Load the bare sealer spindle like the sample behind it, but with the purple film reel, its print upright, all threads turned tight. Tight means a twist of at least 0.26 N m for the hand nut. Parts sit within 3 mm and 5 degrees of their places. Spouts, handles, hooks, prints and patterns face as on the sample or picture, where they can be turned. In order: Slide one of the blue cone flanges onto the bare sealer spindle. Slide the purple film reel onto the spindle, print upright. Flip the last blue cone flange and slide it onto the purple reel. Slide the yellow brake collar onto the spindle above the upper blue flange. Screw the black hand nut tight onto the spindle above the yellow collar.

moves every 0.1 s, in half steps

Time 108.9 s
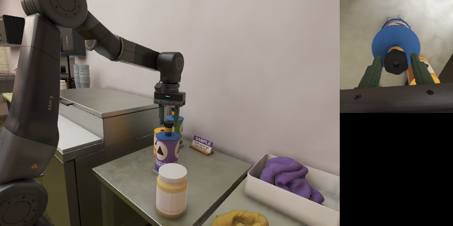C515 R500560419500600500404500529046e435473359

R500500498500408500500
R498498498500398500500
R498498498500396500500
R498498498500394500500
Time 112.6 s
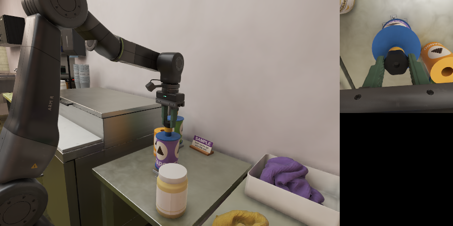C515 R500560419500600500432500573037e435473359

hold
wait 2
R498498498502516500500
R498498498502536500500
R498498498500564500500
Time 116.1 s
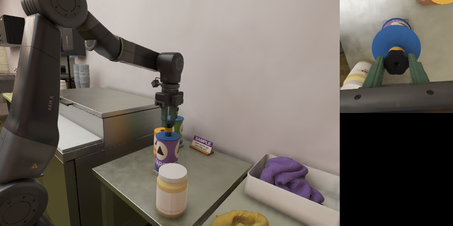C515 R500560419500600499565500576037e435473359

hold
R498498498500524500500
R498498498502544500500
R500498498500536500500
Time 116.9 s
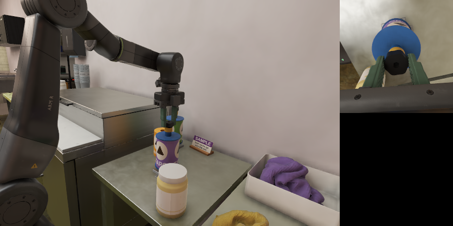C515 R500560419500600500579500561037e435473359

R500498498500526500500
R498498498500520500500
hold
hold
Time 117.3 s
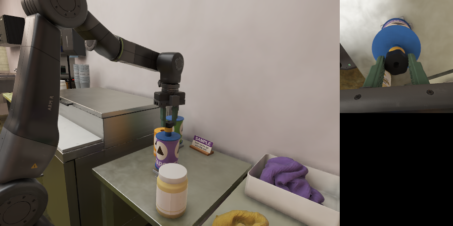C515 R500560419500600500586500551036e435473359

R498498498500518500500
R498498498500538500500
R500498498500568498500
R499498496500484500500
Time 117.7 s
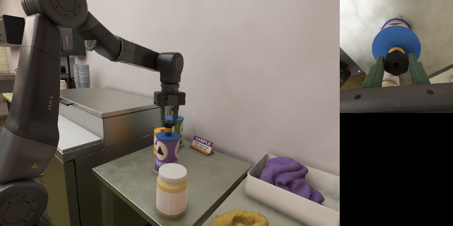C515 R500560419500600499597500526038e435473359

hold
hold
hold
hold
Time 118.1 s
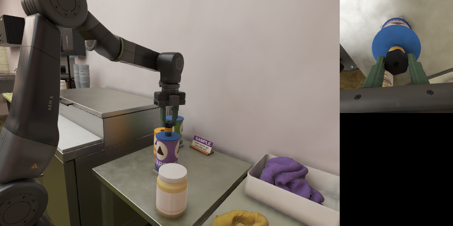C515 R500560419500600499588500547036e435473359

R498498500500526500500
R498498500500546500500
R500498498500538500500
hold
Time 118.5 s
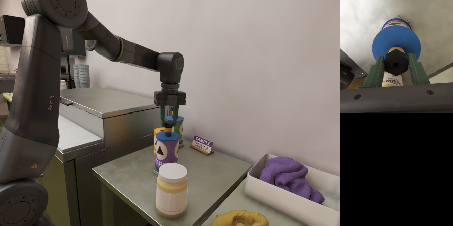C515 R500560419500600499596500528037e435473359

hold
R498498498500518500500
R498498498500528500500
R498498498500522500500
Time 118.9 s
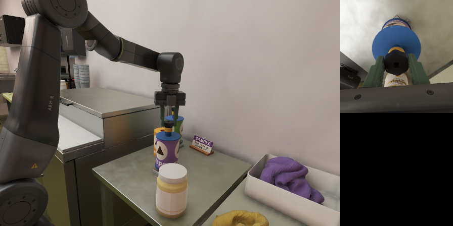C515 R500560419500600499599500516037e435473359

hold
hold
R498498498500518500500
R498498498500538500500
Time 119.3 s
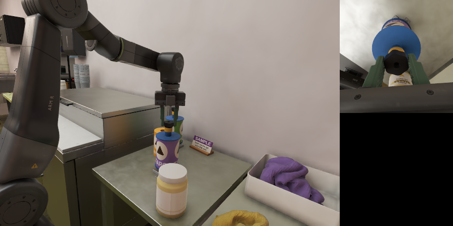C515 R500560419500600499600500506037e435473359

R498500498500568500500
R498500498500594498500
R497498497500608498500
R498498498502606498500
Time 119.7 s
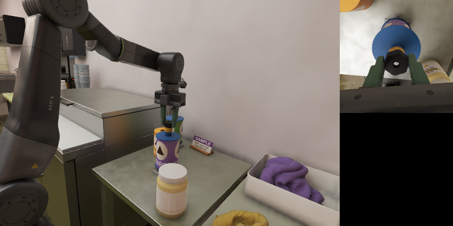C515 R500560419500600499581500441038e436473359

R498498498502580498500
R498498498500554498500
R500498498500542500500
R500498500500538500500
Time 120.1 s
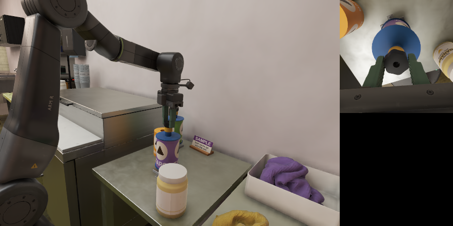C515 R500560419500600499552500414037e435473359

R500498498500538500500
R498498498500542500500
R498500498500568498500
R498500498500592498500
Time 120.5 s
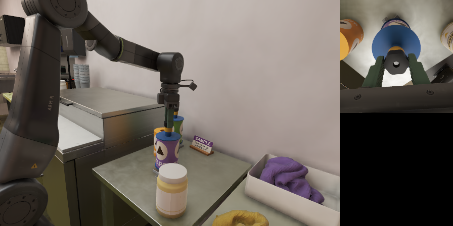C515 R500560419500600499513499401038e435473359

R498498498500580498500
R500498498500552498500
R500498498500540500500
R500498498500540500500
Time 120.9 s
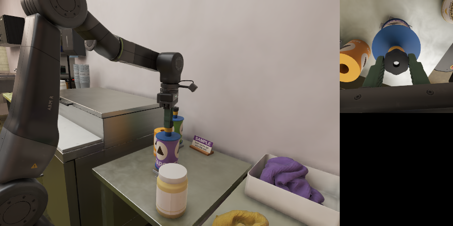C515 R500560419500600500475500403038e435473359

R500498498500540500500
R500498498500544500500
R500498498500568500500
R498498498500594500500
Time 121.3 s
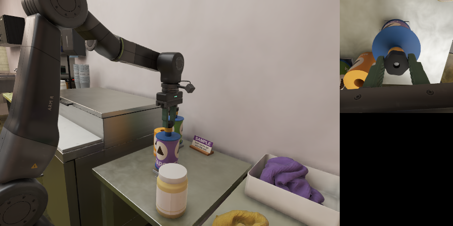C515 R500560419500600500437500423038e435473359

R496500499500606500500
R498500498498606500500
R498498498498582500500
R498498498500554498500
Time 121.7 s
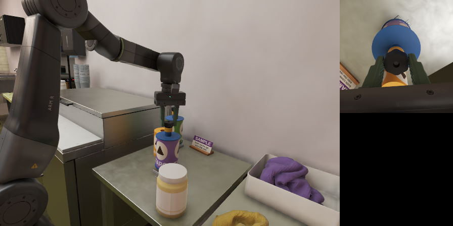C515 R500560419500600500403500477038e435473359

R498498498500542500500
R498498498500540500500
R497498497500538500500
R498498498500536500500
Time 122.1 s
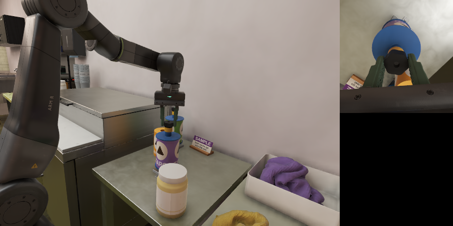C515 R500560419500600500400500505037e435473359

R498498498500536500500
R498498498500538500500
R498500498500526500500
R498500498500512500500
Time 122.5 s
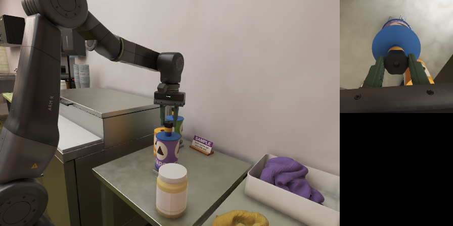C515 R500560419500600499403500524037e435473359

hold
hold
R498500498500530500500
R498498498500550500500
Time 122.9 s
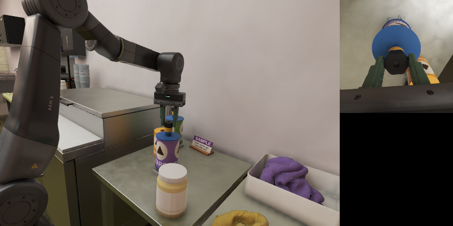C515 R500560419500600499407500537038e435473359

R498498498500536500500
R498498498500514500500
hold
hold
R498498498500502500510
